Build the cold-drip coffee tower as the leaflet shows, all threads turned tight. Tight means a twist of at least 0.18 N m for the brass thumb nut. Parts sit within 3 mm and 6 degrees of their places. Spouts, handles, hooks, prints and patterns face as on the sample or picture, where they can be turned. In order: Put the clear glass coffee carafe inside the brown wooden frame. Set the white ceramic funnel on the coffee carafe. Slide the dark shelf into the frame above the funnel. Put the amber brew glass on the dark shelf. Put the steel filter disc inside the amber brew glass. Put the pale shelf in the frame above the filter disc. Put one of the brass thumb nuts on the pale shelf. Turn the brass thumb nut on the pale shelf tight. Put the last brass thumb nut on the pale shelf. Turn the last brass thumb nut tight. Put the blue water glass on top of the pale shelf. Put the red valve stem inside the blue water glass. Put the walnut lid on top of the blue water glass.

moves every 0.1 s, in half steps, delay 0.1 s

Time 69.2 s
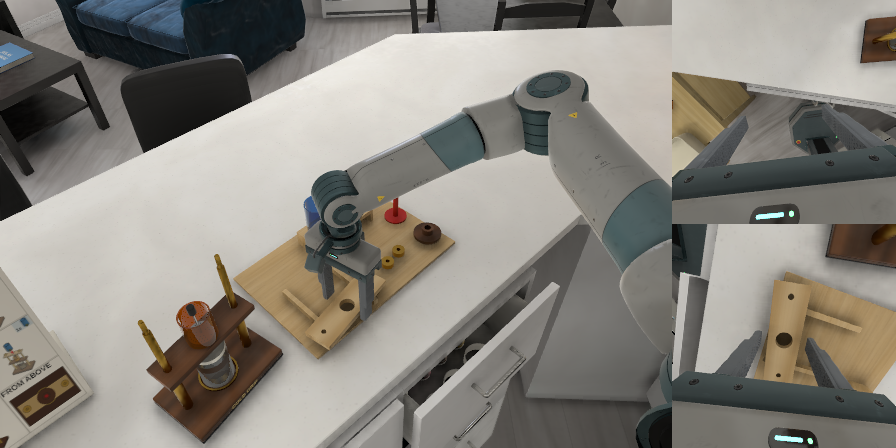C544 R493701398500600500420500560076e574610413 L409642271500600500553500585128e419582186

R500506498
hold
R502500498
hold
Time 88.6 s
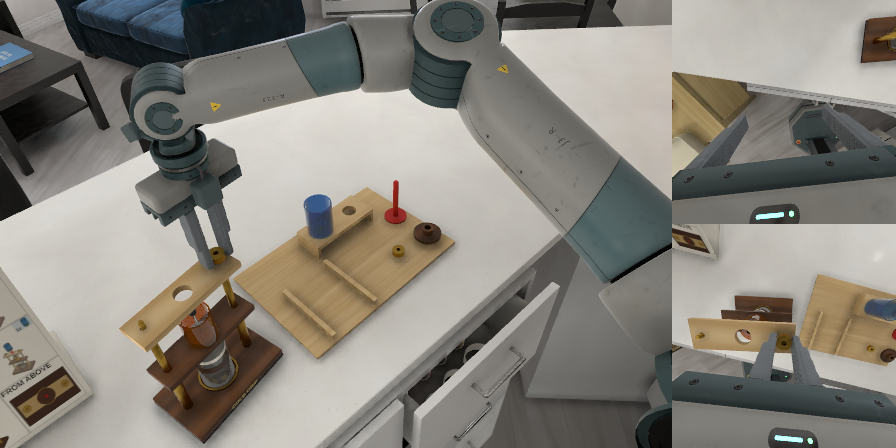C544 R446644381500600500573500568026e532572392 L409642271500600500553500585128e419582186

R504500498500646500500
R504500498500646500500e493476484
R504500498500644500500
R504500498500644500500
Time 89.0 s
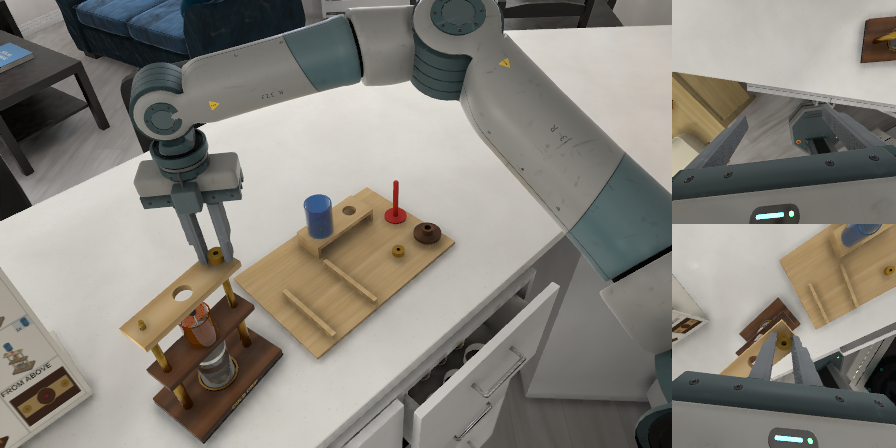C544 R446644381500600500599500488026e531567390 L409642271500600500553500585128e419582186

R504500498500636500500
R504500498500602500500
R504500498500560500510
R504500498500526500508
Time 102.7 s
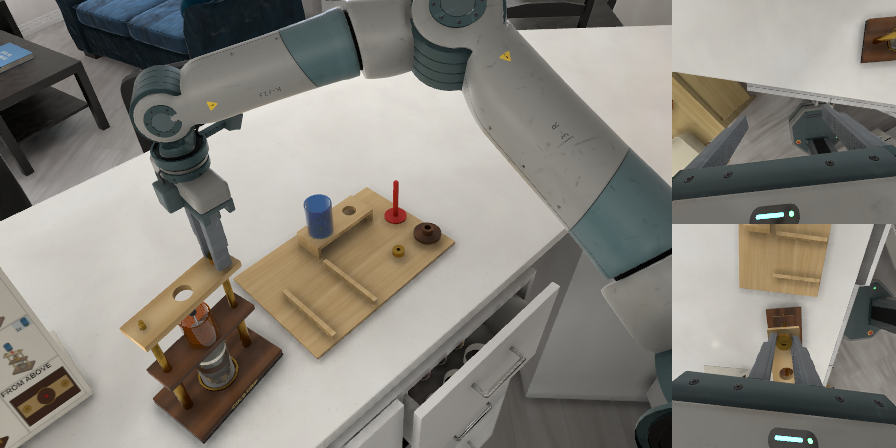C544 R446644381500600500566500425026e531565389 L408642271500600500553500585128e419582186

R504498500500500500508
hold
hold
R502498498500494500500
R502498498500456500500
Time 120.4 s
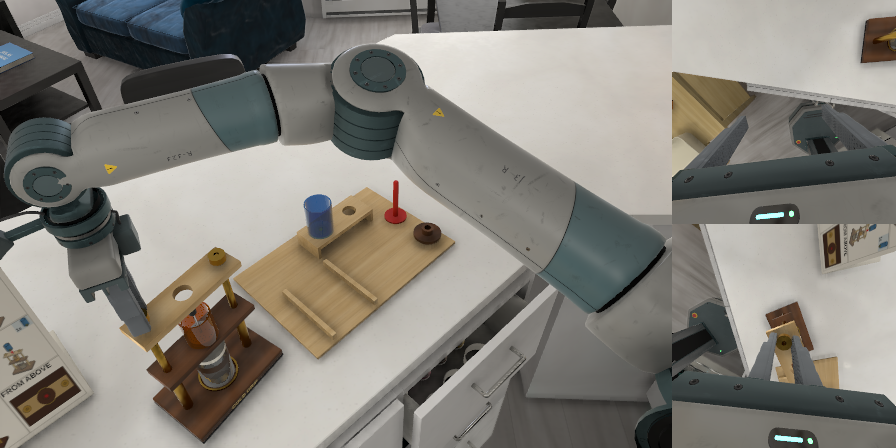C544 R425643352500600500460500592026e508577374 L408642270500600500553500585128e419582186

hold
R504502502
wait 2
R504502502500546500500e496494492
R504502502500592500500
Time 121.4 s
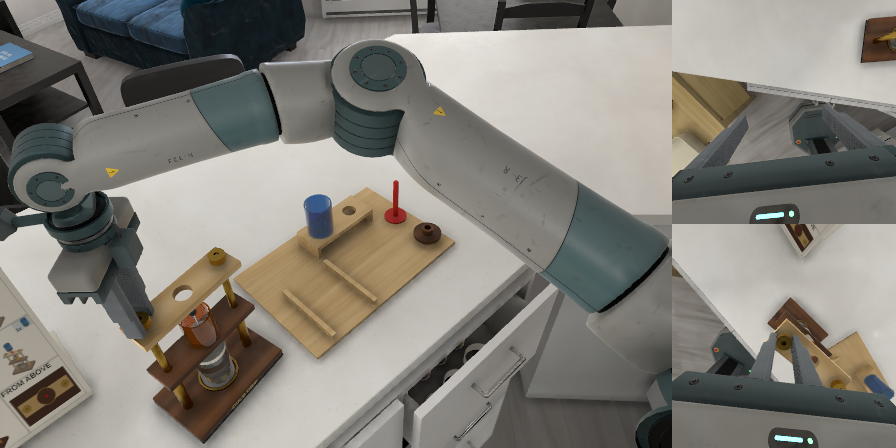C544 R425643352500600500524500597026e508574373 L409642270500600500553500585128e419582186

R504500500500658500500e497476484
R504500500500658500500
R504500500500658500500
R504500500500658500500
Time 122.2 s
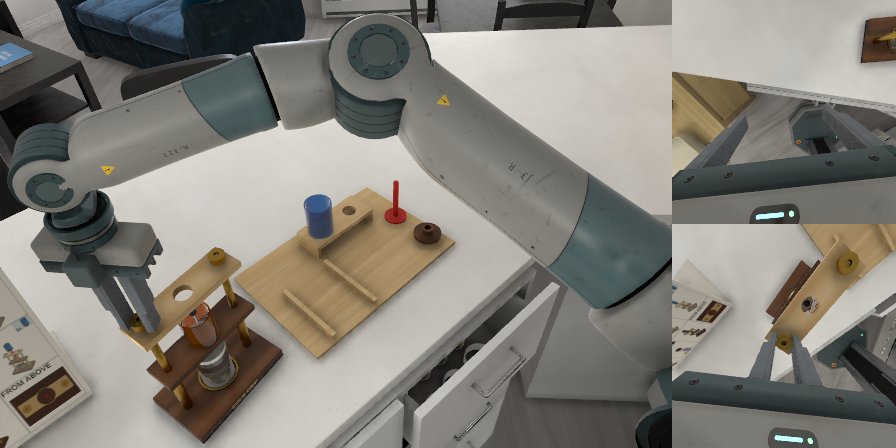C544 R425644352500600500594500467026e509565369 L409642270500600500553500585128e419582186

R504500500500610500500
R504500500500566500510
R504500500500530500508
hold
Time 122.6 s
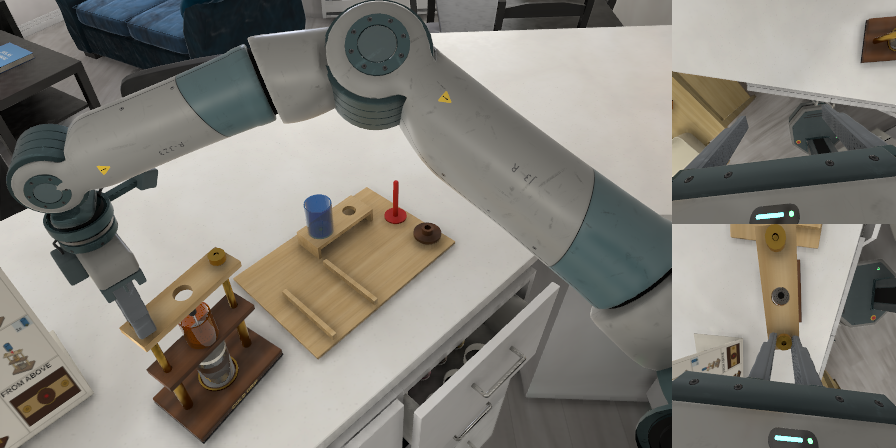C544 R425644351500600500561500421036e509562366 L408642270500600500553500585128e419582186

hold
R504496500500492500500
R504496500500456500500
R504498500500414500500
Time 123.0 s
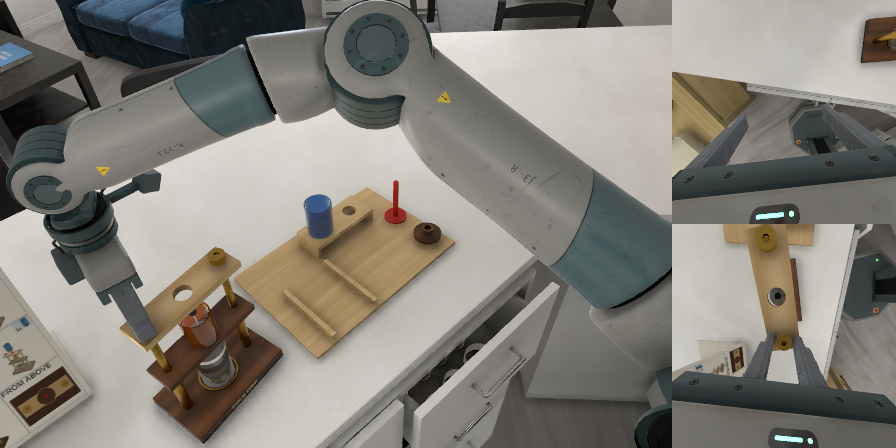C544 R425644351500600500560500420034e509562366 L408642271500600500553500585128e419582186

R504498500500380500500
R504500502500362500500
R504498502500356500500
R504498500500354500500
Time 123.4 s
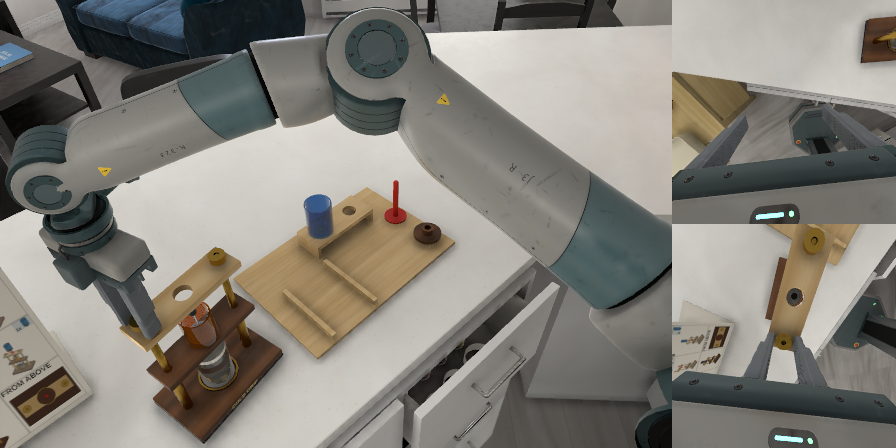C544 R425644351500600500595500469034e509566369 L408642270500600500553500585128e419582186

R504498500500354500500
R504498500500354500500e494530510
R504500500500352500500
R504498500500352500500
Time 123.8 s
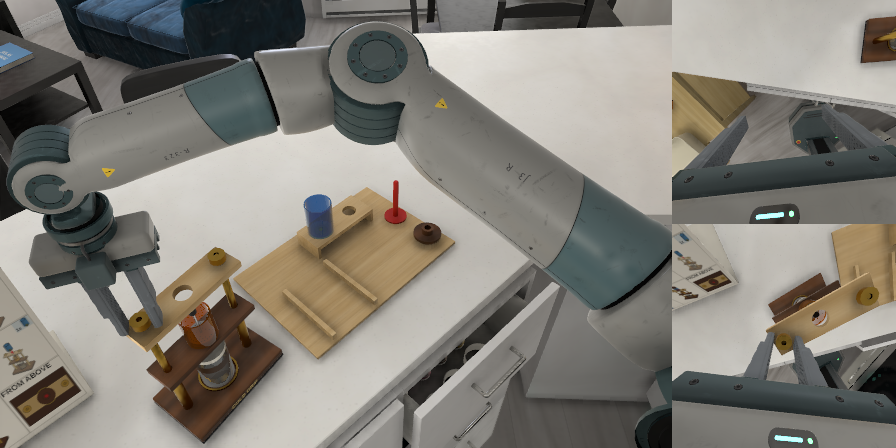C544 R425644351500600500593500536034e508570371 L408642270500600500553500585128e419582186

R504498500500352500500
R504498500498354500500
R504498502498354500500
R504498502500354500500
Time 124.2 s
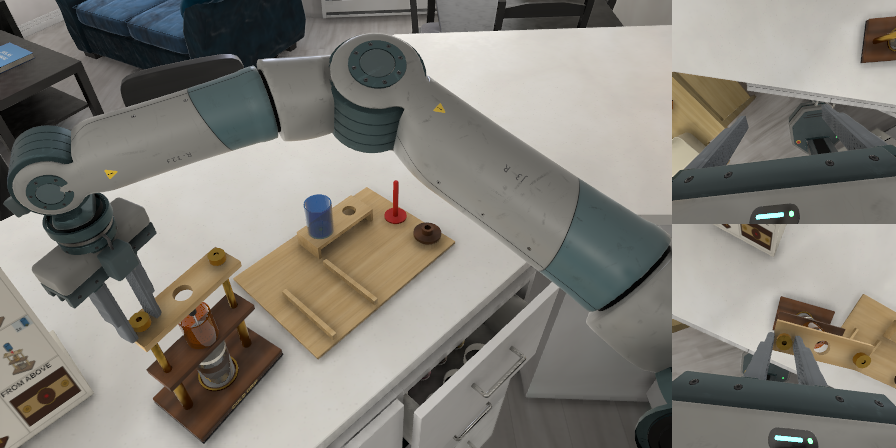C544 R425644351500600500541500591034e508573373 L408642270500600500553500585128e419582186

R504500500500352500500e492522502
R504498500500352500500
R504500500500352500500
R504498500500354500500
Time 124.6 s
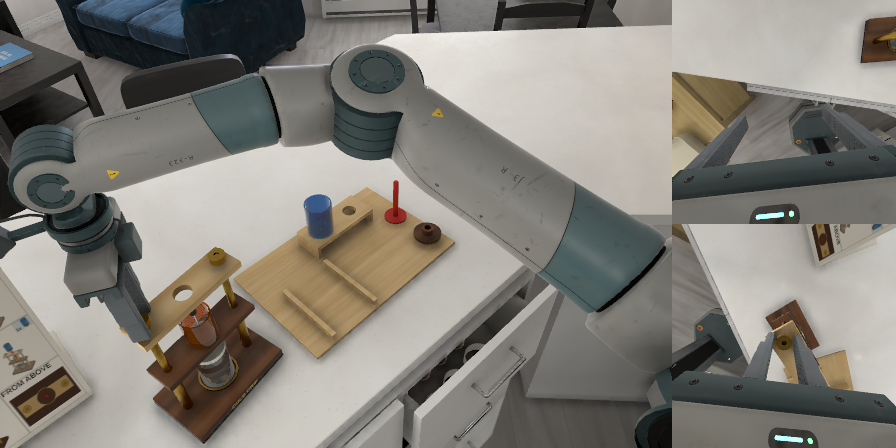C544 R425644351500600500465500594034e508577374 L408642271500600500553500585128e419582186

R504498500500354500500
R504498500498354500500
R502498500498352500500
R504498500500352500500
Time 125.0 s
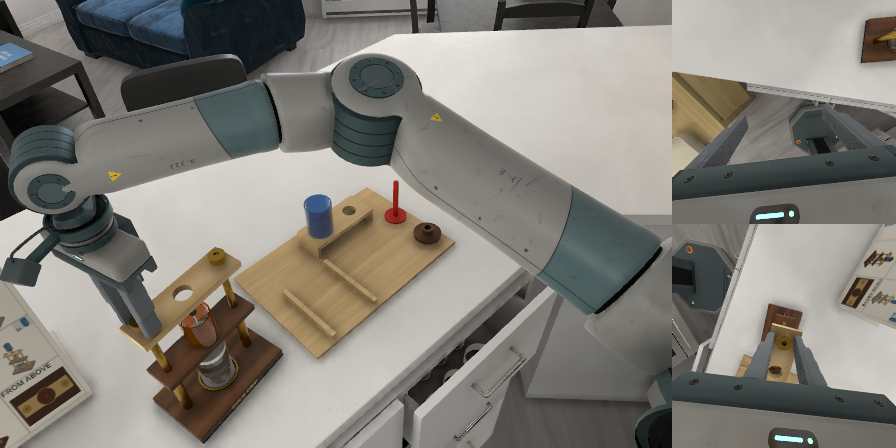C544 R425644351500600500409500542034e508580375 L408642270500600500553500585128e419582186

R504498502500352500500e494516498
R504498500500354500500
R504500502500354500500
R504498500500354500500
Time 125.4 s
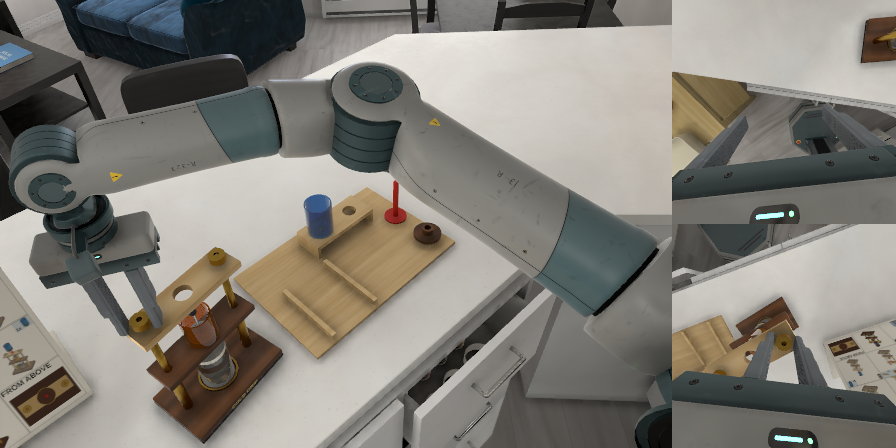C544 R425644351500600500406500465034e507582376 L408642270500600500553500585128e419582186

R504498500500352500500
R504498500500360500500
R504498500500396500500
R504500500500438500500
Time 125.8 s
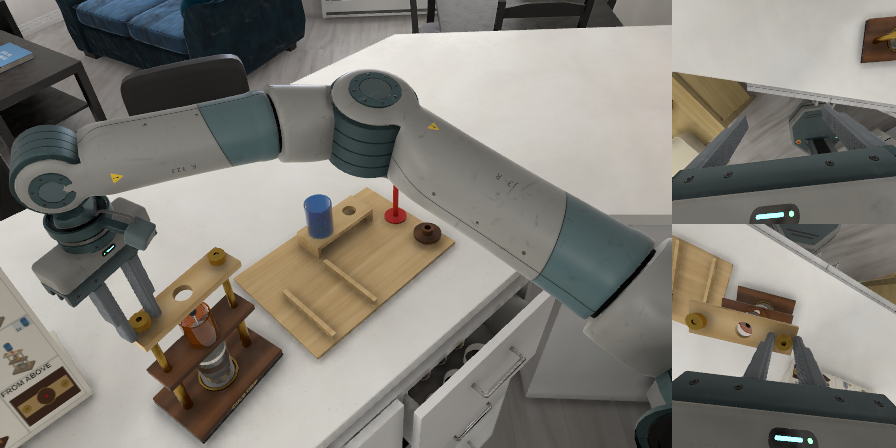C544 R425644351500600500465500406034e507585376 L408642270500600500553500585128e419582186

hold
R504498500500490500482
hold
hold
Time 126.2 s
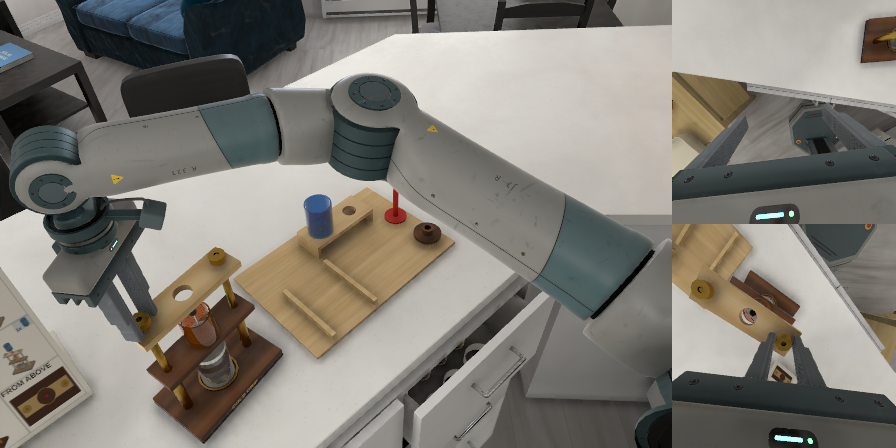C544 R425644351500600500483500401026e507586376 L408642270500600500553500585128e419582186

hold
R502498500500508502500
R502498500500544500500
R502498500500586500500e496490492
R504498500500620500500
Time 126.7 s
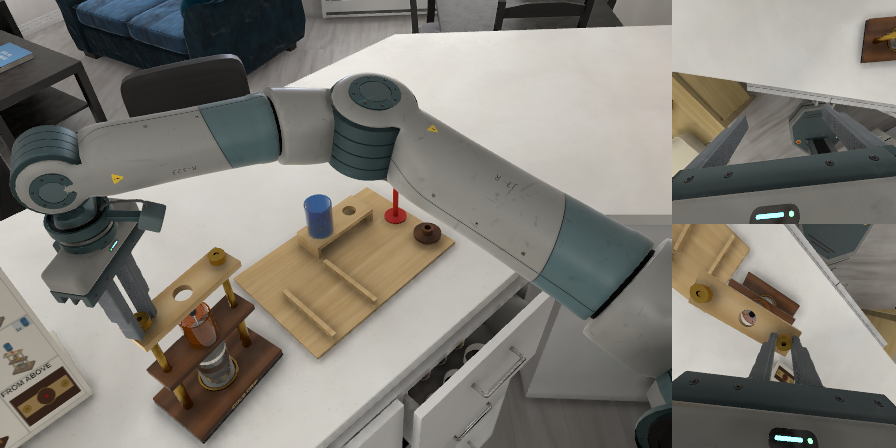C544 R425644351500600500473500404025e507586376 L409642271500600500553500585128e419582186

R504498500500638500500
R504498500500644500500
R504498500500646500500
R504498500500648500500
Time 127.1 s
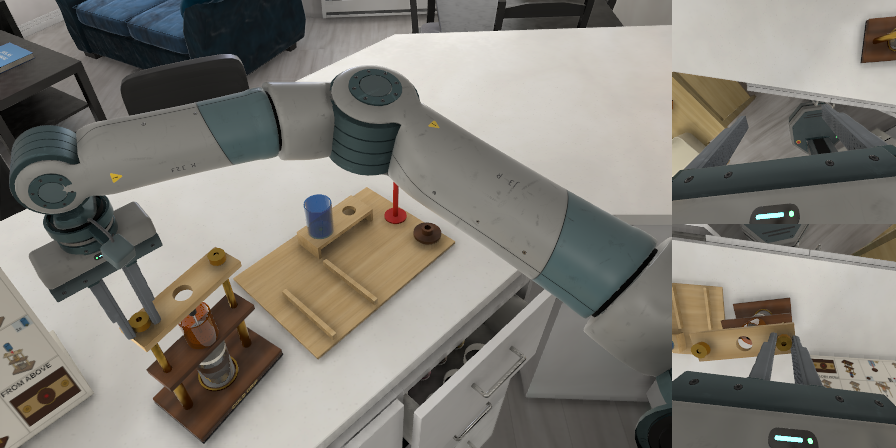C544 R425644351500600500412500453025e507583376 L408642270500600500553500585128e419582186

R504498500500648500500
R504498500500648500500
R504498500500646500500e496484490
R504498500500646500500
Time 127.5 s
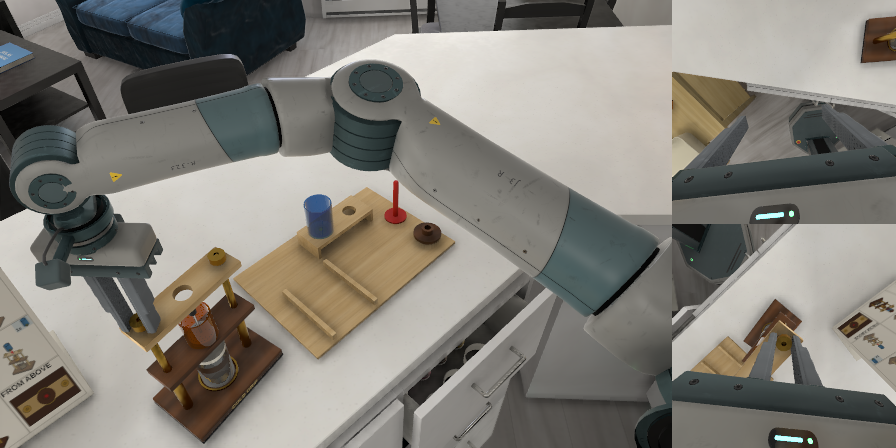C544 R425644351500600500404500529025e507581376 L408642270500600500553500585128e419582186

R504496500500648500500
R504496500500648500500
R506498500500648500500
R506498500500648500500
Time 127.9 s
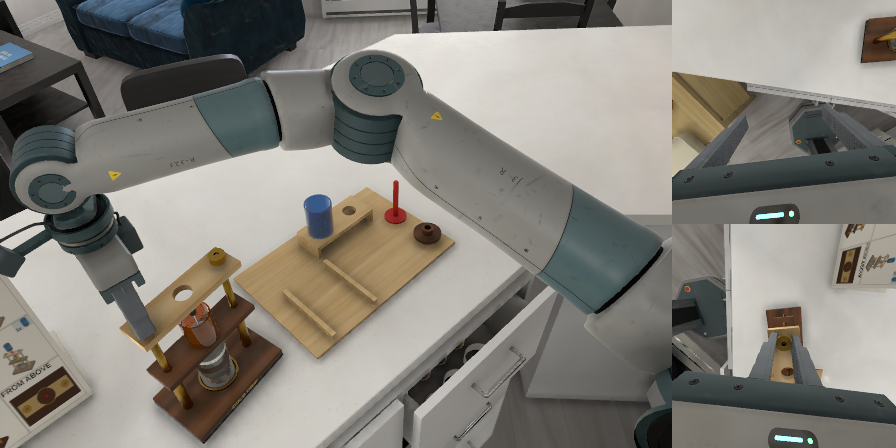C544 R425644351500600500444500583025e508578375 L408642270500600500553500585128e419582186

R506498500500646500500
R506496500500646498500e495480484
R506496500500646500500
R506496500500648500500
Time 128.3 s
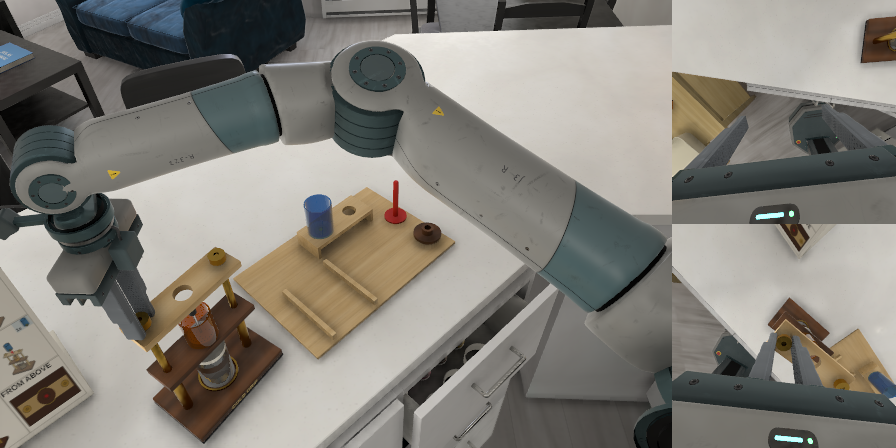C544 R425644352500600500528500596025e508574374 L408642271500600500553500585128e419582186

R506496500500648500500
R506496500500648500500
R506496498500648500500
R504496498500648500500
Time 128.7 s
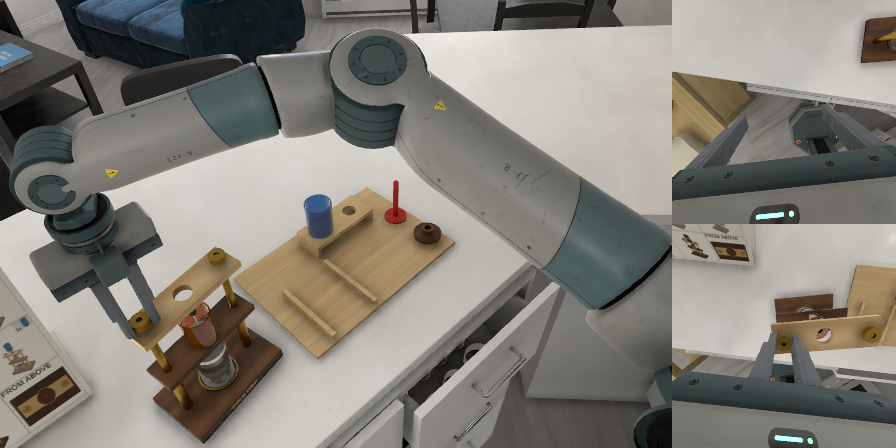C544 R425644352500600500582500557025e509571373 L408642271500600500553500585128e419582186

R504496498500648500500e493478478
R504496498500646500500
R504496498500646500500
R504496498500646500500
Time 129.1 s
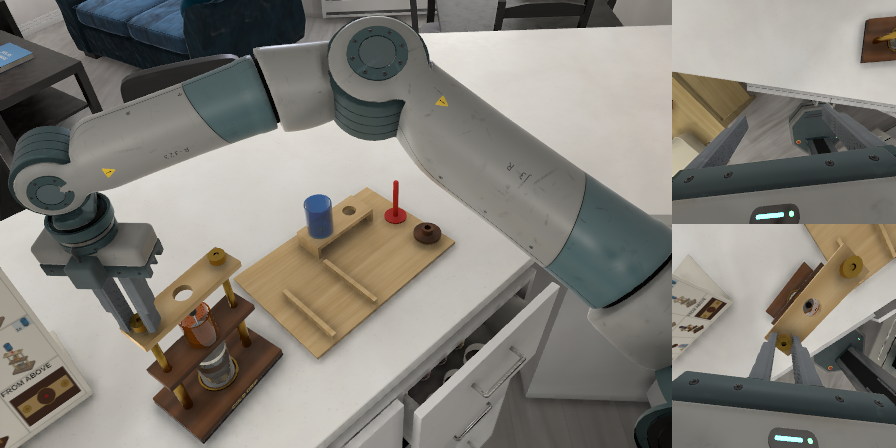C544 R425644352500600500596500473025e509566370 L409642271500600500553500585128e419582186

R504496498500640500500
R504496500500604500500
R504496500500562500500
hold
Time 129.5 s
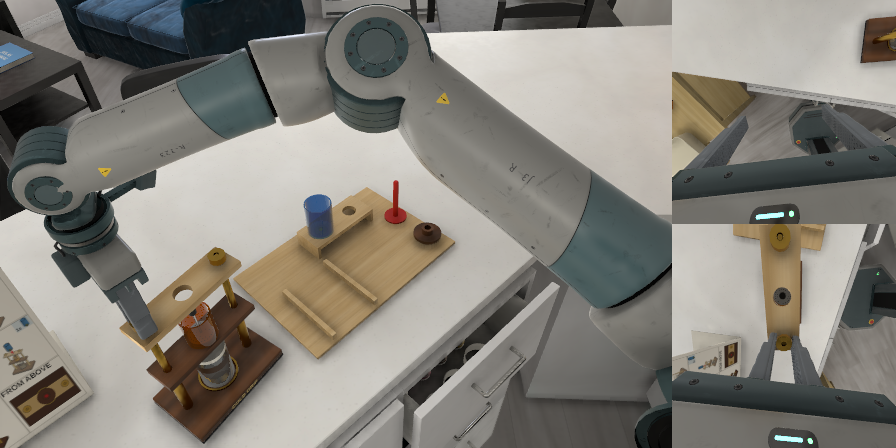C544 R425644352500600500565500424025e509563367 L409642271500600500553500585128e419582186

hold
hold
hold
R504496500500500500510
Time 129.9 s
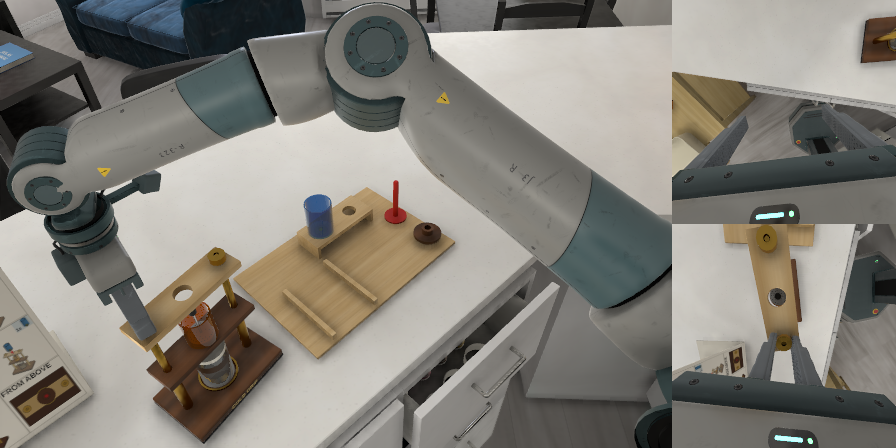C544 R425644352500600500560500420025e509563367 L408642271500600500553500585128e419582186

R504496498500500500509
R504498500500494500500
R504500500500458500500
R504500502500414500500e494522508
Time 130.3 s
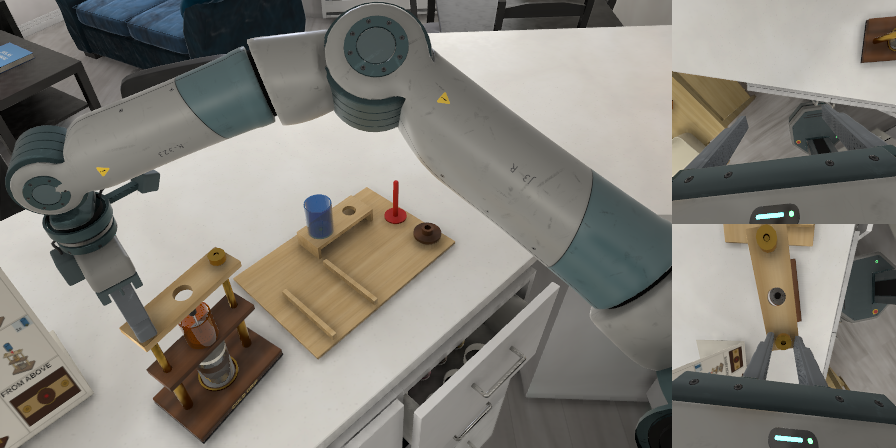C544 R425644351500600500561500421034e509563367 L408642270500600500553500585128e419582186

R504500502500380500500
R504498500500362500500
R504498500500356500500
R504498500498354500500
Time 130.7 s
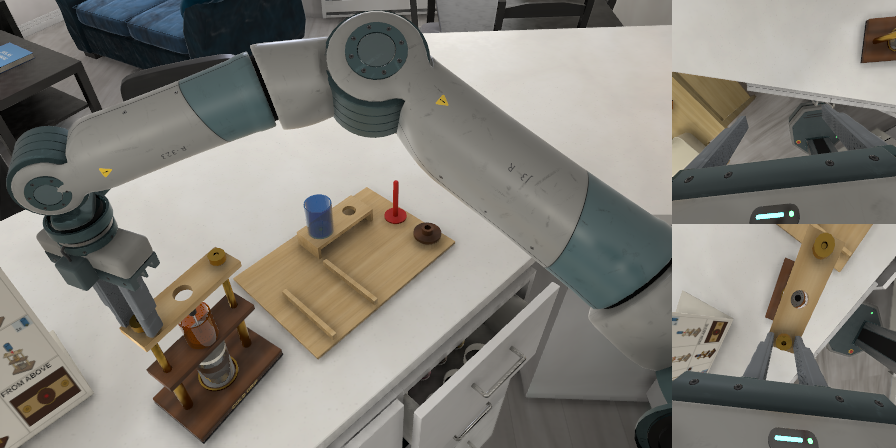C544 R425644351500600500595500469034e509566369 L408642271500600500553500585128e419582186

R504498500498354500500
R504498500498354500500
R504498502500352502500e494528510
R504498502500352502500
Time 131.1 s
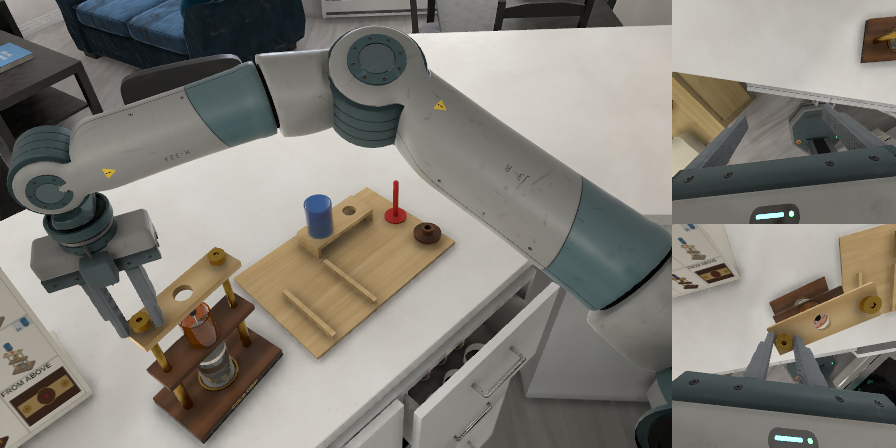C544 R425644351500600500589500545034e508570372 L408642270500600500553500585128e419582186

R504498500500352502500
R504498500500354500500
R504498500500354500500
R504500500500354500500
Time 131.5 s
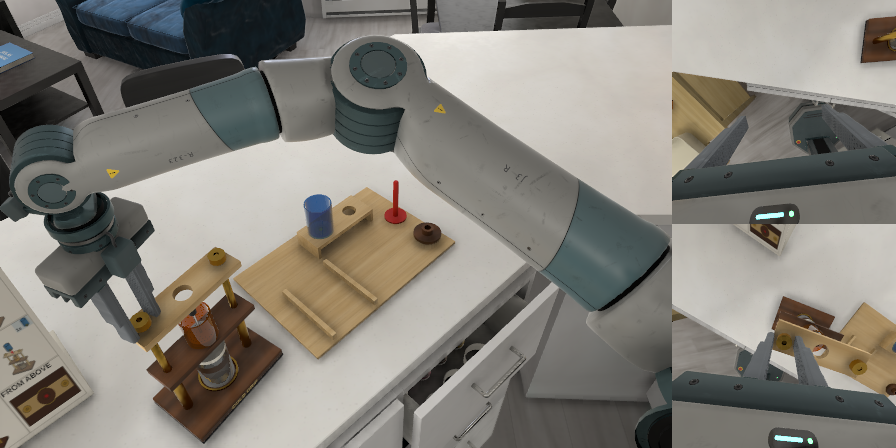C544 R425644351500600500532500595034e508574373 L409642270500600500553500585128e419582186

R502500500500352500500
R504498500500352500500e494522502
R504498500500352500500
R504498500500354500500
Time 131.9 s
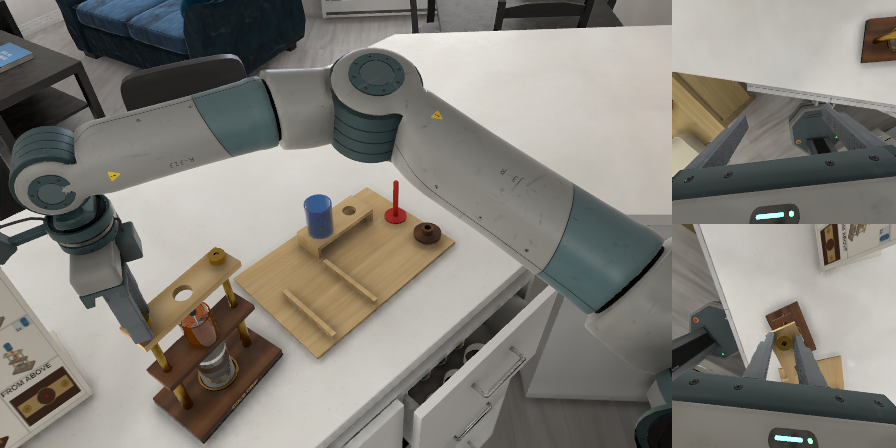C544 R425644351500600500456500590034e508578375 L408642270500600500553500585128e419582186

R504498500500354500500
R504498500500354500500
R504498502500352500500
R504498502500352500500
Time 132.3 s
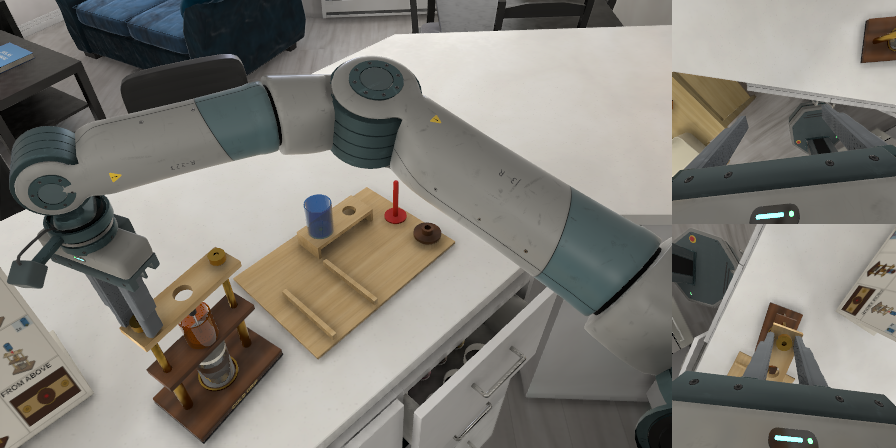C544 R425644351500600500403500523034e507581376 L408642270500600500553500585128e419582186

R504498502500352500500
R504498500500354500500e494514498
R504500500500354500500
R504498500500354500500
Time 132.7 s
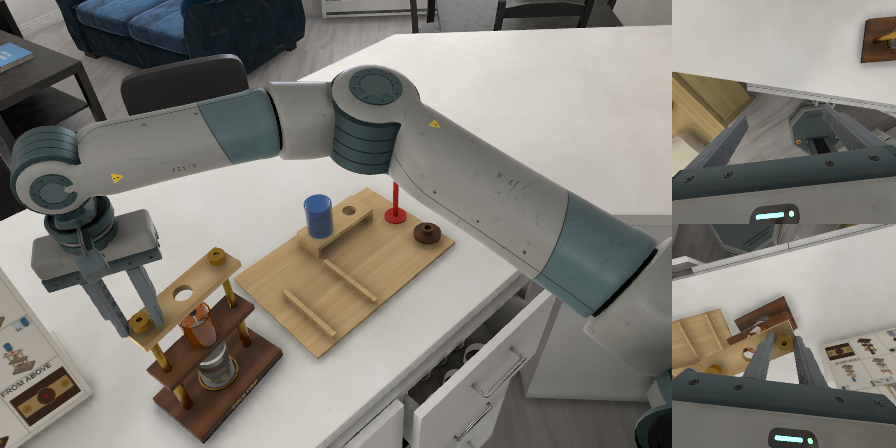C544 R425644352500600500415500448034e507583376 L408642270500600500553500585128e419582186

R504498500500352500500
R504498500500360500500
R504498500500396500500
R504498500500438500500
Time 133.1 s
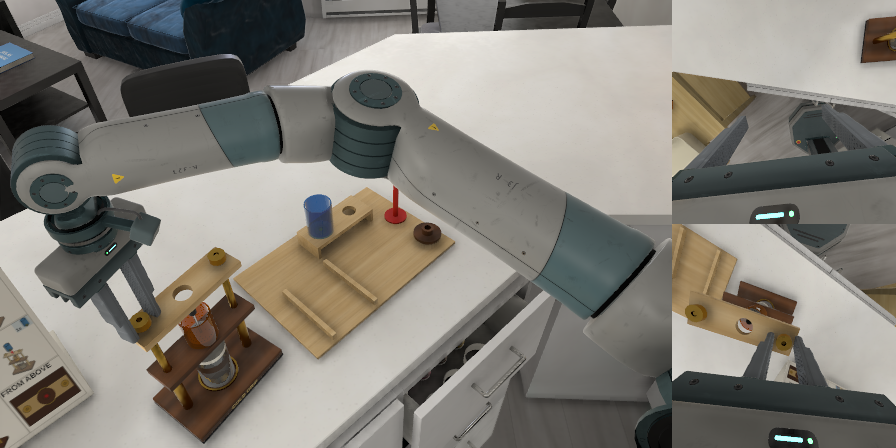C544 R425644351500600500472500404034e507585377 L408642270500600500553500585128e419582186

hold
R504498500500490500482
hold
R504498500500500500500
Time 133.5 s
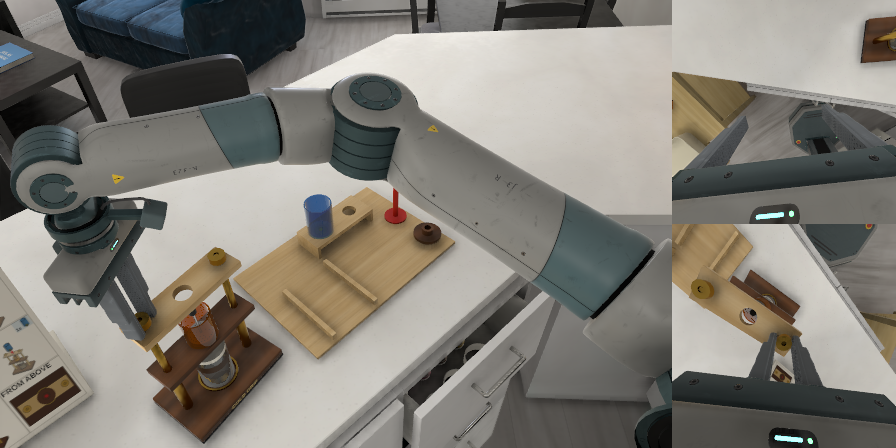C544 R425644351500600500483500401026e507586377 L408642270500600500553500585128e419582186

hold
R504498500500508500500
R504498500500544500500
R504498500500586500500
R504498500500620500500
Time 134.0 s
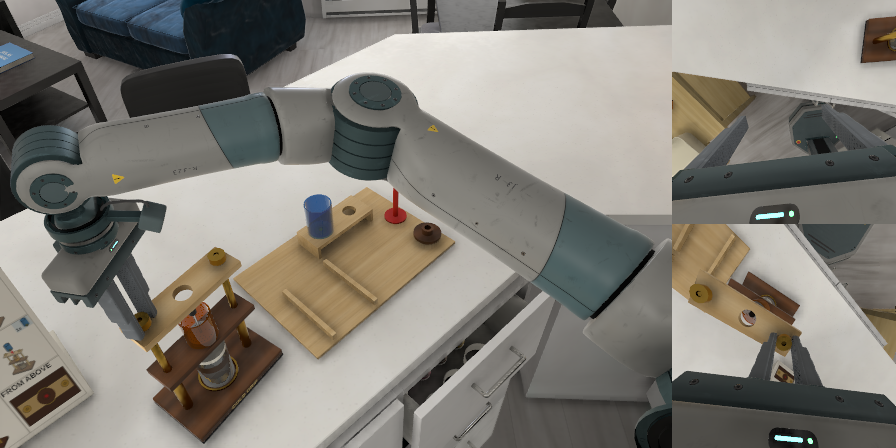C544 R425644351500600500473500404026e507586377 L408642270500600500553500585128e419582186

R504498500500638500500e496486492
R504498500500644500500
R504498500500646500500
R504498500500646500500
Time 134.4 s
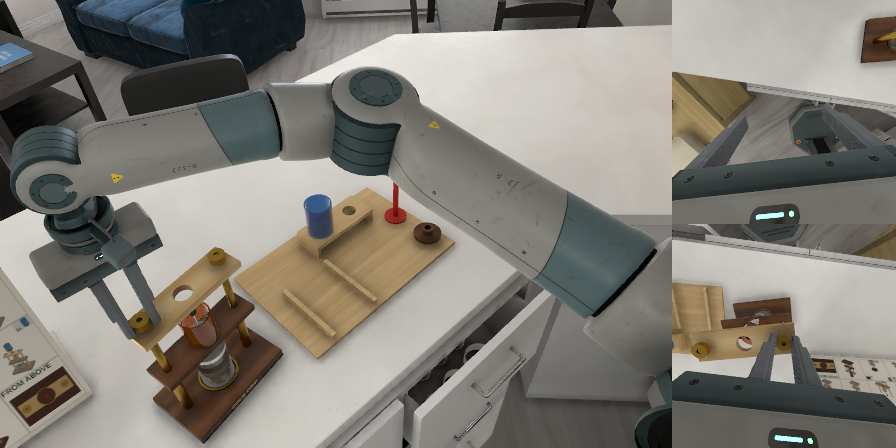C544 R425644351500600500417500445026e507584376 L408642270500600500553500585128e419582186

R504498500500648500500
R504498500500648500500
R504498500500648500500
R504498500500648500500e496484490
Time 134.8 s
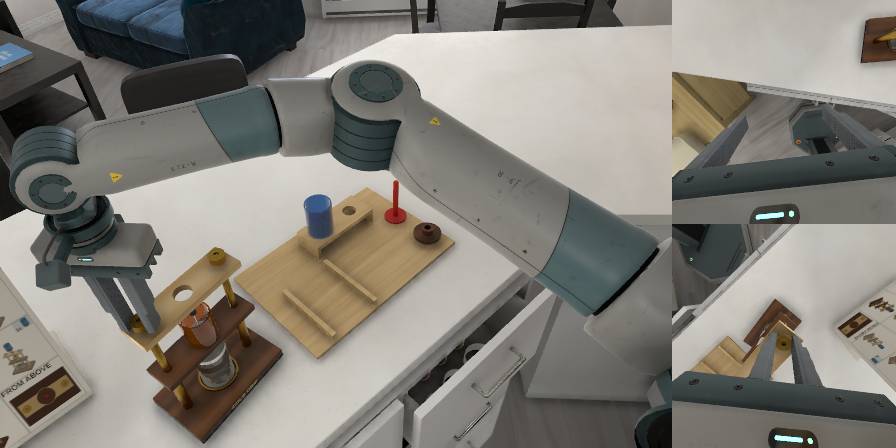C544 R425644351500600500404500529026e507581376 L408642270500600500553500585128e419582186

R504498500500646500500
R504498500500646500500
R504498500500646500500
R506498500500648500500
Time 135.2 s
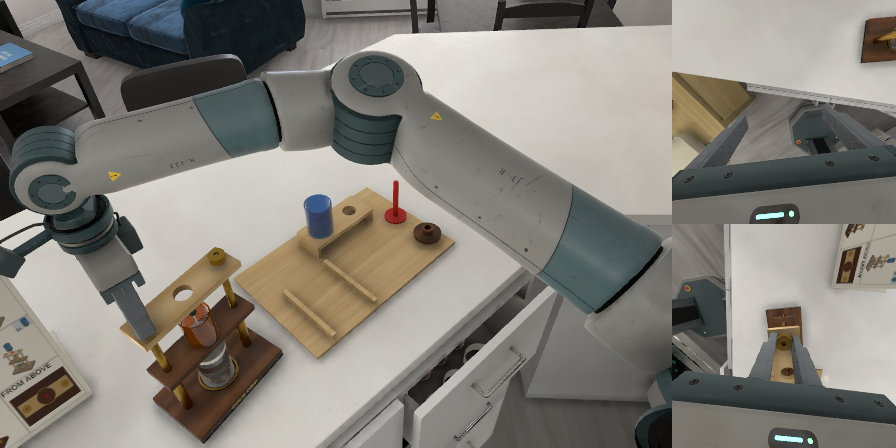C544 R425644351500600500452500588026e508578375 L408642270500600500553500585128e419582186

R506498500500648500500
R506498500500648500500e496480486
R506498500500648500500
R506498500500648500500
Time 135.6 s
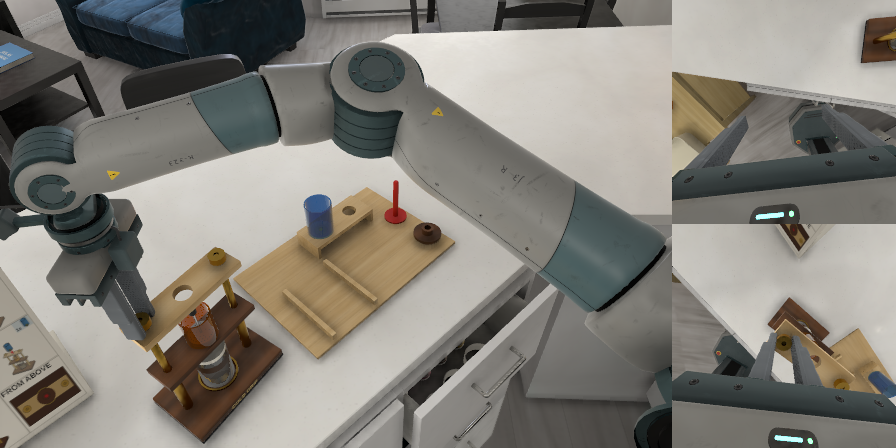C544 R425644352500600500528500596026e508575374 L408642270500600500553500585128e419582186

R506498500500646500500
R504498500500646500500
R504498500500646500500
R504498498500648500500
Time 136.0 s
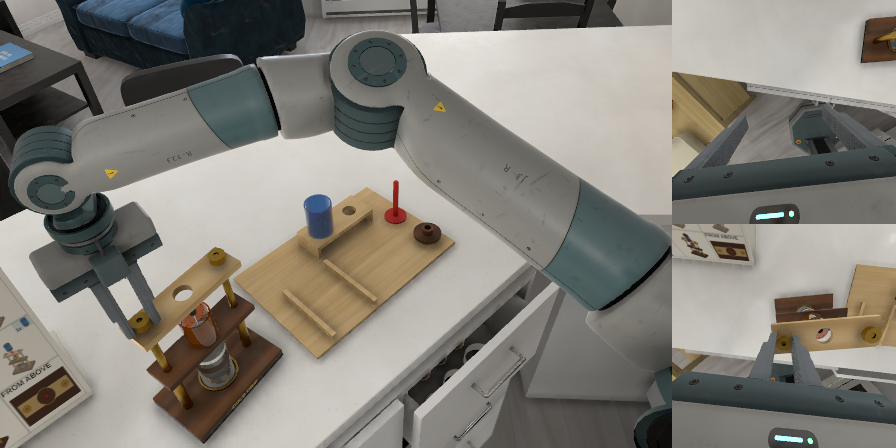C544 R425644352500600500587500549026e509571372 L408642271500600500553500585128e419582186

R504498498500648500500e495476480
R504498498500648500500
R504498498500648500500
R504498498500646500500
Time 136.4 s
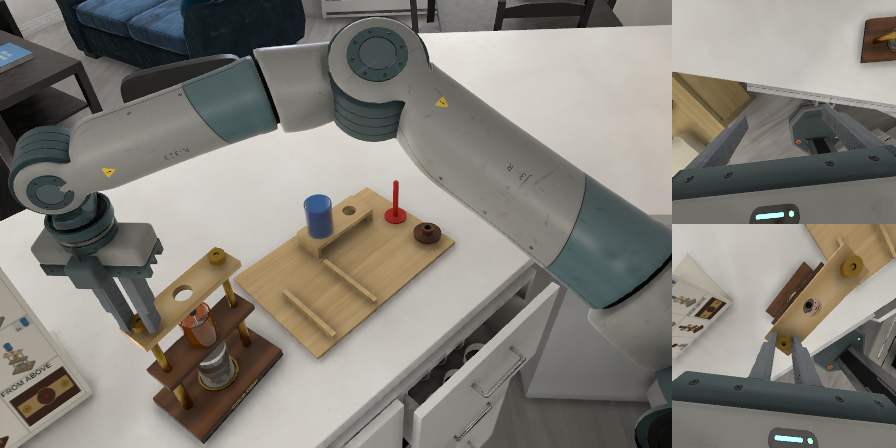C544 R425644352500600500598500482026e509568370 L408642271500600500553500585128e419582186

R504498500500640500500
R504498500500604500500
hold
hold
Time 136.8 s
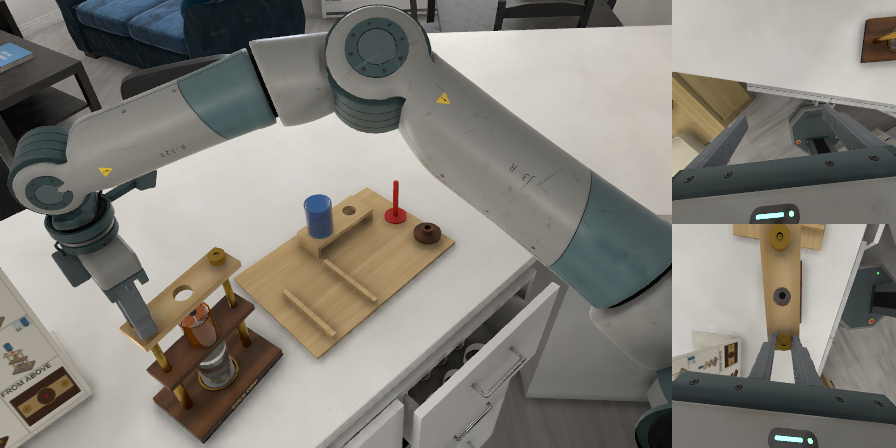C544 R425644352500600500565500424026e509564368 L409642271500600500553500585128e419582186

hold
hold
hold
R504498500500500500510
R504498500500500500508
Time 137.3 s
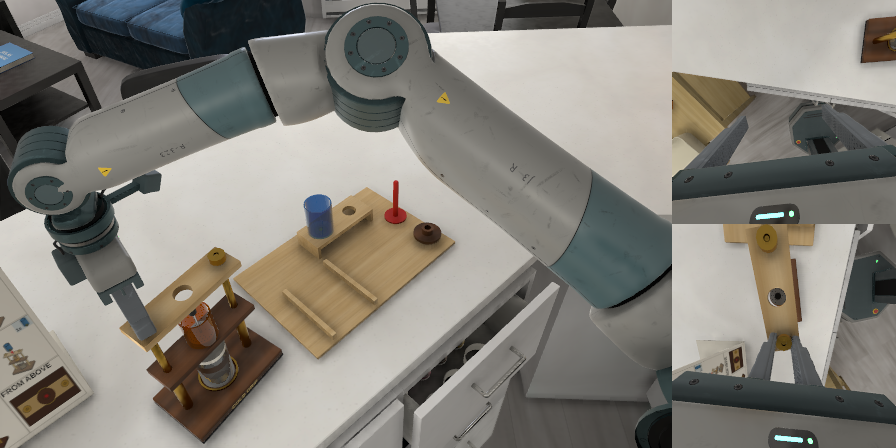C544 R425644352500600500560500420026e509563367 L408642271500600500553500585128e419582186

hold
R504498500
R504498500500494500500
R504498500500456500500
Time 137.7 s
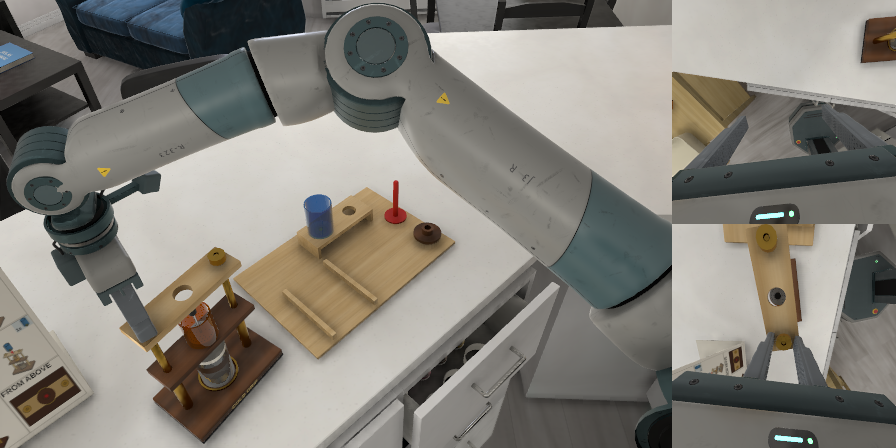C544 R425644351500600500560500420034e509563367 L408642270500600500553500585128e419582186

R504498500500410500500
R504498500500374500500
R504498502500356500500
R504498502500350502500
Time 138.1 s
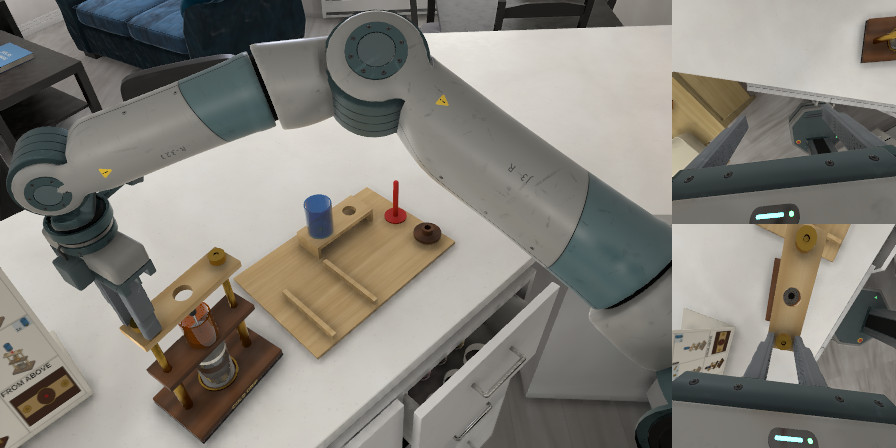C544 R425644351500600500593500463034e509566369 L408642270500600500553500585128e419582186

R504498500500348500500
R504498500500346500500e494530510
R504500500500346500500
R502498500500346500500
